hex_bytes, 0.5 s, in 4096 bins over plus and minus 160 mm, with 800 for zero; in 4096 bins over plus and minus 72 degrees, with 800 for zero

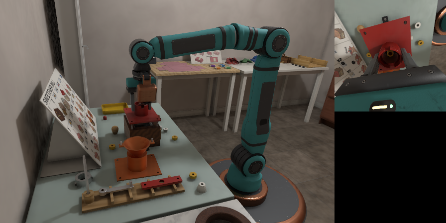R -92 356 870, 0 100 0, 95 0 32, 58. Base. Camera 506, 2 39 92, 100 -4 0

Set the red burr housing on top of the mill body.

80A7FD8A07FF8007F993A800800800
